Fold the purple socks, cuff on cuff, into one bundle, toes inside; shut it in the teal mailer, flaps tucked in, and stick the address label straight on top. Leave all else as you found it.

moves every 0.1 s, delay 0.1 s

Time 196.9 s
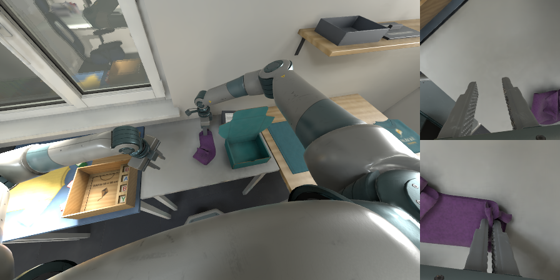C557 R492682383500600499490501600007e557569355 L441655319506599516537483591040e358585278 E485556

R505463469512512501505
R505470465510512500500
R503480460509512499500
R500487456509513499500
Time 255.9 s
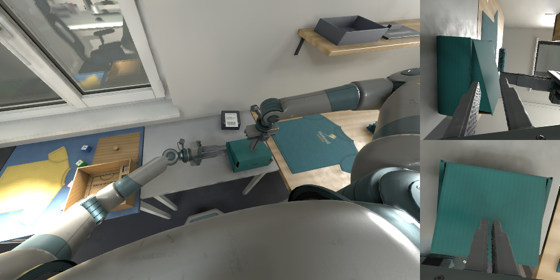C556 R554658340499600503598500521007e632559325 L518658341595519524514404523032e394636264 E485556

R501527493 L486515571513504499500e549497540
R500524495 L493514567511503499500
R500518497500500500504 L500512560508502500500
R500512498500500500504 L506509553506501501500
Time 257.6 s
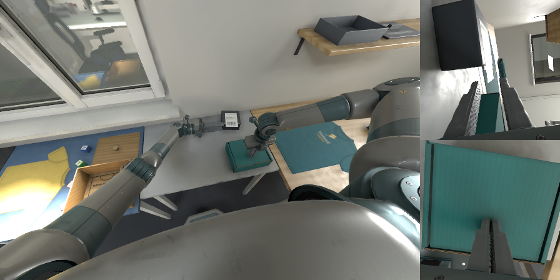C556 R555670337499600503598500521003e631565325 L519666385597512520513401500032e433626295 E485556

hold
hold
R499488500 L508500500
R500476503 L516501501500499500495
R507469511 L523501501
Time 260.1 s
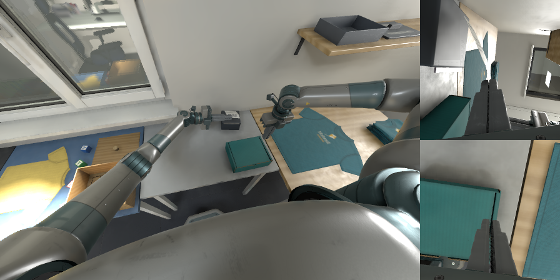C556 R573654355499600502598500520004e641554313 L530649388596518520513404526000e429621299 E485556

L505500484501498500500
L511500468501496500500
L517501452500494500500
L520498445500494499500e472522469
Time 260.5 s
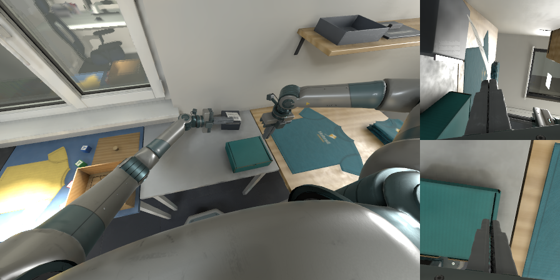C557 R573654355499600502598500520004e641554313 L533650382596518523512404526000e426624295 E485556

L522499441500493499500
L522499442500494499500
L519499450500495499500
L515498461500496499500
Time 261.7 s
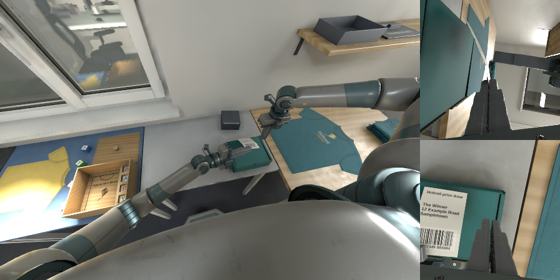C556 R569655356499600502598500520004e639555316 L550653337591516539504405530000e419646263 E485556

R457515498 L501525487498499497500
R459516497 L502522488499500499500
R468518496 L502517491
R478521496 L501509494
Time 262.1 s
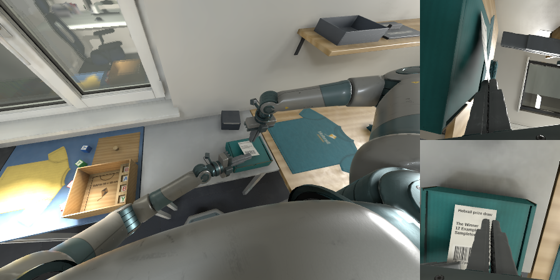C556 R555661355500600502598500520004e630559327 L551662332591514540501405532000e419648258 E485556

R488521497 L500503497
R494519498
R497513498e494505504
hold
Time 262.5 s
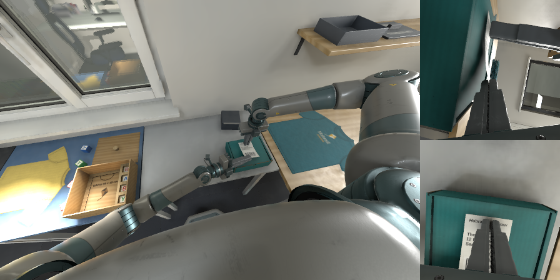C556 R550669354499600502598500520004e624564331 L552664331591514540501405532000e419648258 E485556

hold
hold
hold
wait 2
L499498499
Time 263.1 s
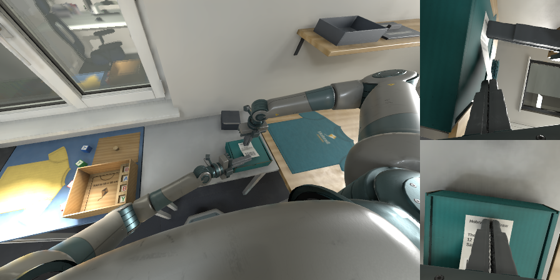C556 R550669355499600502598500520004e623564332 L552664331591514539501405532000e419647259 E485556

L499497498500500500510
L499496498500500500508
L500495496
L502494486500500500506
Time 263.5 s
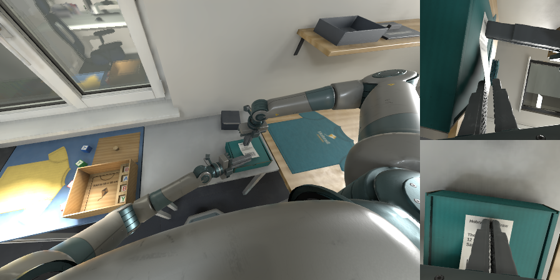C556 R550669354499600502598500520004e623564332 L552663331591514540501405532006e419648259 E485556

L505493476501501500500
L506495472505503502500
L507498475509506504500
L507501479512509507500
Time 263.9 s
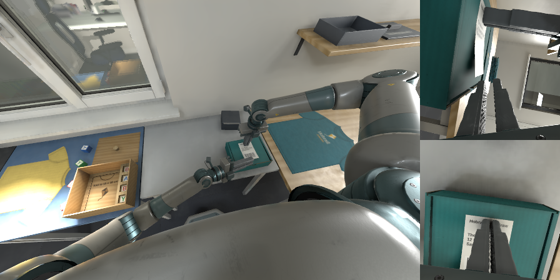C556 R550669355499600503598500520004e623564332 L553662325591514539502405530012e421651252 E485556

L506502483514511508497
L506505484514512509500
L507510487513511510500
L511519494508508511500
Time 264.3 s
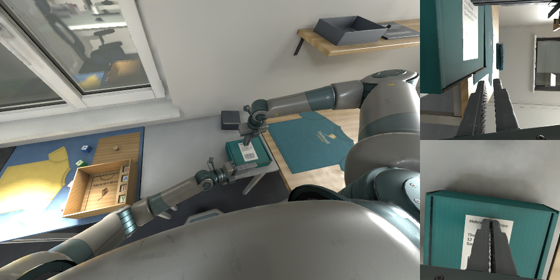C556 R550669355499600502598500520004e623564332 L556662318594517530514402514012e417647259 E485556

L513527501503504511500
L511527508499502510496
R500502498 L507521510498501507500
R502502488 L503512509499500504500
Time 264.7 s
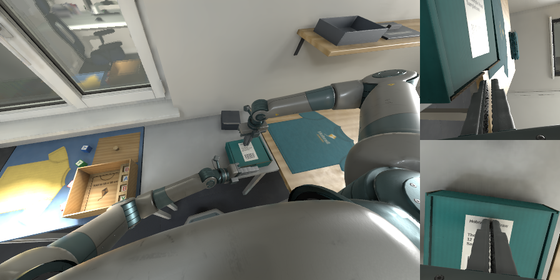C556 R550669355499600502598500520004e623564332 L560671318593527525527404506006e421646264 E485556

R505502476
R507503466
R508503461
R508503461
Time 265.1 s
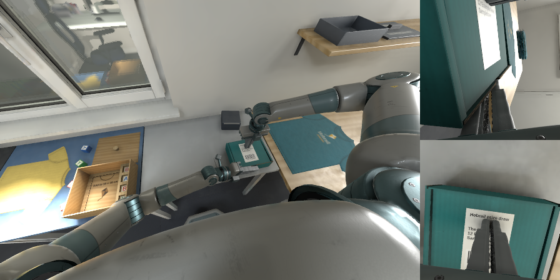C556 R551669349499600503598500520004e626564329 L561674320592531524530405507006e423645266 E485556

R508503463e510503490
R508503464e509502491
R506502468
R502495482
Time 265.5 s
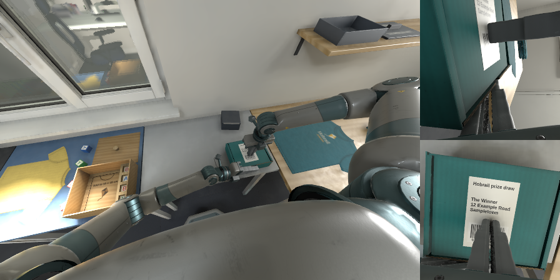C556 R554670337499600504598500520004e630565325 L561674320592531524530405507006e423645267 E485556

R495487502
R484485528
R476489545e475494524
R473495551e469495528
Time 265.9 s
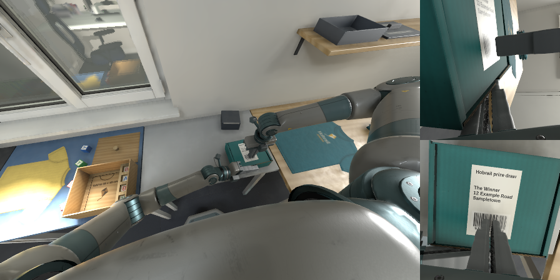C556 R553667336499600503598500520004e630564326 L560674320592531524530405507006e422645267 E485556

R475497548e471496525
R483498531
R492499514
R498499502
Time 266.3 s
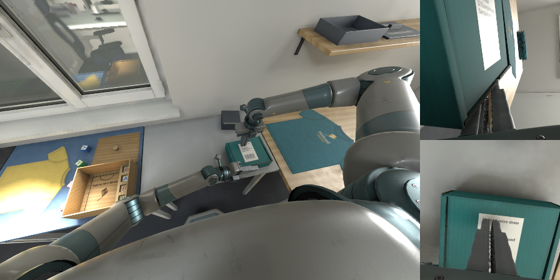C556 R545666353499600502598500520004e620563334 L561674320592531524530405507006e423645266 E485556

hold
hold
hold
hold
hold
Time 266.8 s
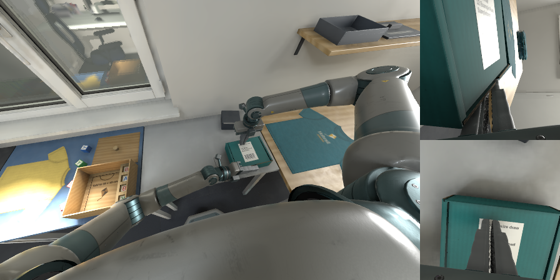C556 R544666354499600502598500520004e620563335 L561674320592531525530405507006e423645266 E485556

L499499500
R500499499
hold
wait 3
R499507500
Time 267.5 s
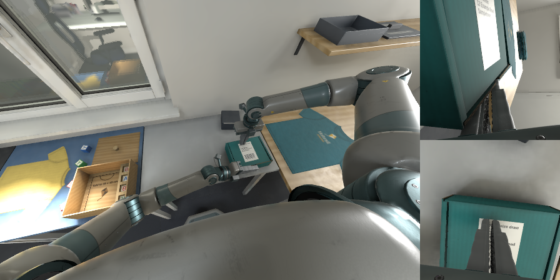C556 R544666354499600502598500520004e620563335 L561674320592531524530405507006e423645266 E485556

R499513499
R500513491
R503506482
R505503472
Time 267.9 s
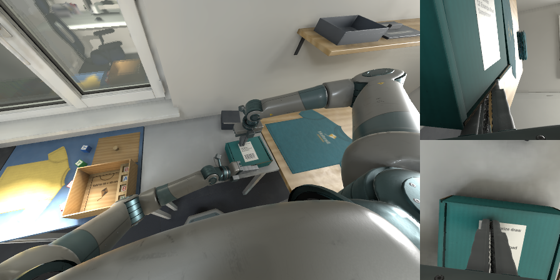C556 R544669353499600503598500520004e619565335 L561674320592531524530405507006e423645266 E485556

R507503467
R507503466e509504492
R507503467e510502492 L499499501
R507503467e507503493
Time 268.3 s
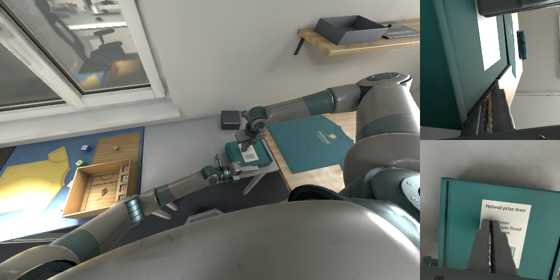C556 R546669344499600503598500520004e622566332 L561674320592531524530405507006e423645266 E485556

R507503467e508504492
R507503469
R506501474
R506494488
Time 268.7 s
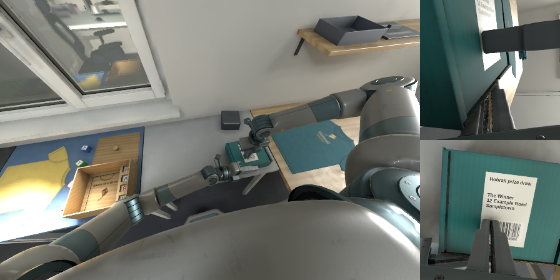C556 R548670334499600504598500520004e626567329 L561674320592531524530405507006e423645267 E485556

R507487507
R509485533
R513490551
R514495558e500485503
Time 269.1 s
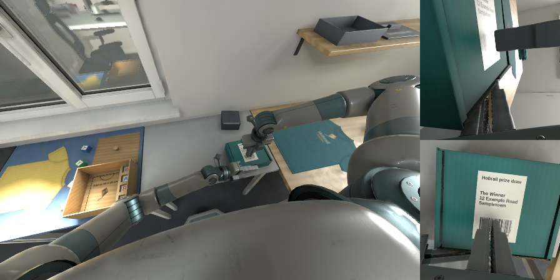C556 R551667338499600502598500520004e628565327 L560674321592531525530405507006e422645267 E485556

R514498556
R509506539
R505513519
R503512496
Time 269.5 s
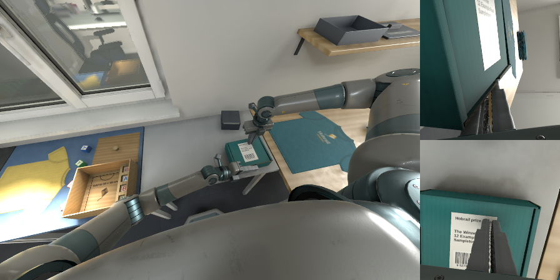C556 R556667356499600502598501520004e628561328 L560674320592531525530405507006e422645266 E485556

R504506482
R506503472
R507503467
R507503466
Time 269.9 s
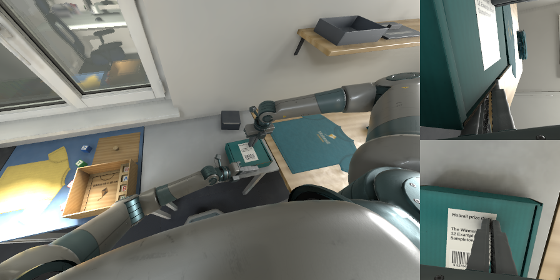C556 R557669352499600503598500520004e629563327 L561674320592531524530405507006e423645266 E485556

R507503466
R507503466e509502490
R507503466e508501491
R506503468
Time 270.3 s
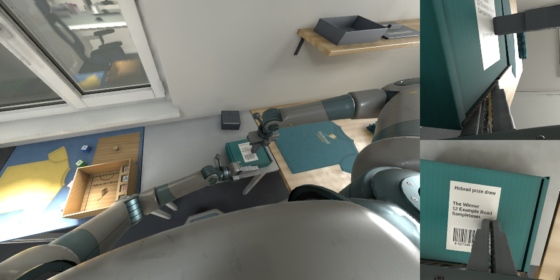C556 R560669341499600504598500520004e633564322 L561674320592531524530405507006e422645267 E485556

R505503471
R504502478
R502502486
hold
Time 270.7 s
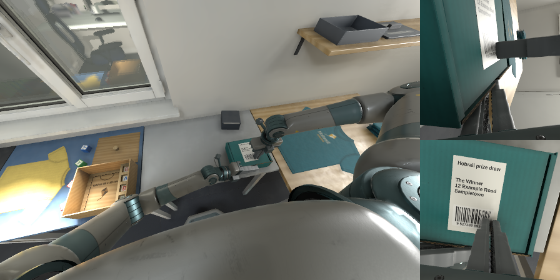C556 R561669334499600503598500520004e636564319 L561674320592531524530405507006e422645267 E485556

hold
R501490496 L497491489
R503477497 L494482477501500497505
R511464503 L484467468502500493500
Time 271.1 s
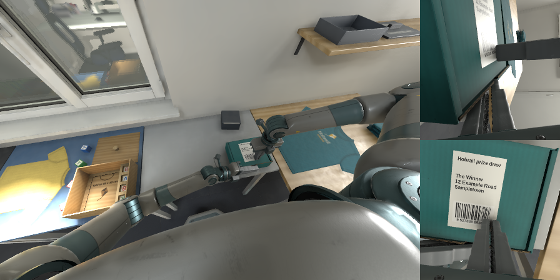C556 R561668333499600502598500520004e636564318 L560672318592531524530405507006e422645266 E485556

R520458507500500500511 L474456468503500490519e466501475
R530457512 L467449470503499488500e458496478
R537459515500500500517 L466449472503500487515e458493482
R541461517 L471456475502500488500e463493486
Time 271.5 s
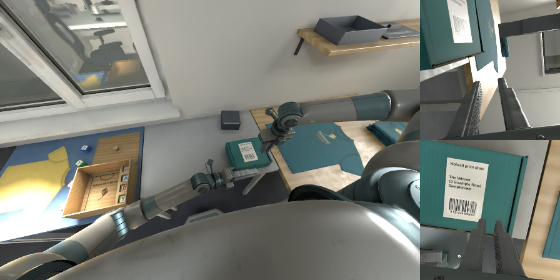C556 R569654336499600502598501520028e643557311 L551658308595519526519402504040e412647256 E485556

R541462517500500500514 L477465480502501491508e471493491
R535467514 L486478487501501494500e482494498
R526474510500500499507 Le491496501
R515485505
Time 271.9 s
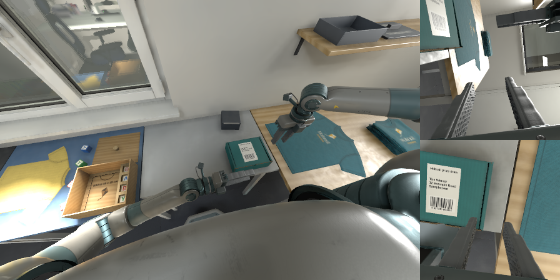C556 R583641342498600502598501521050e652552296 L543647302596510525509400502050e401646250 E485556

hold
R501498500
hold
hold
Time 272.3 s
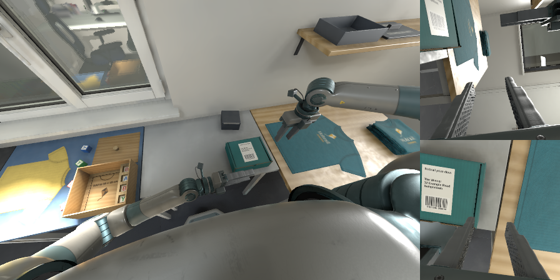C556 R586639343499600502598500520050e653551293 L543646302596509525508400502050e401645251 E485556

hold
hold
hold
hold
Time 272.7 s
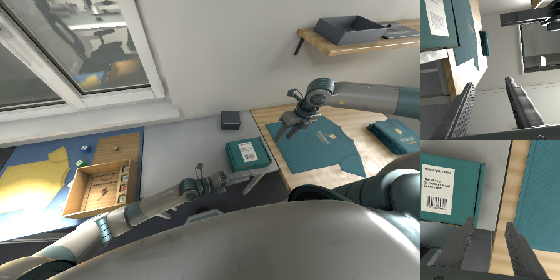C556 R586639343499600502598500520050e653551293 L543646302596509525508400502050e401645251 E485556

hold
hold
hold
hold
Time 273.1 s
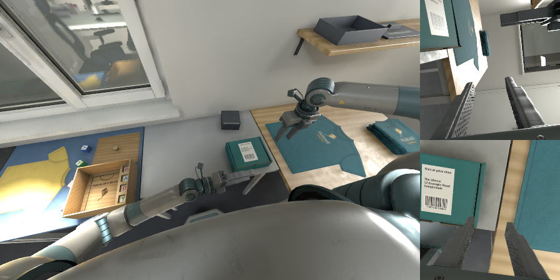C556 R586639343499600502598500520050e653551293 L543646302596509525508400502050e401645251 E485556

done
